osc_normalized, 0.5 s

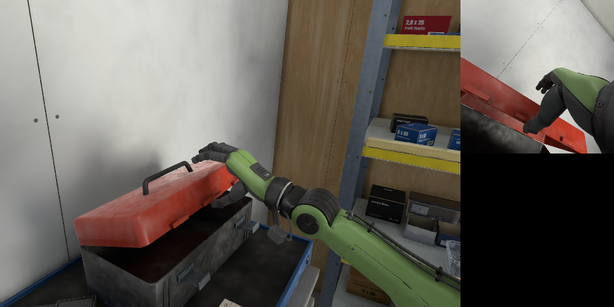R 645 -190 230, 89 0 -45, 45 0 89, 81, tips 15 -4 124, 21 92 126, 4 92 126, -13 92 122. Camera 304 267 489, 50 -80 -33, -84 -55 4

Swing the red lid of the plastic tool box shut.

[-0.100, -0.001, -0.292, 0.001, -0.072, 0.021, -0.51, -0.003, 0.030, 0.007, 0.000, 0.000, 0.000, 0.000, 0.000, 0.000, 0.000, 0.000, 0.000]
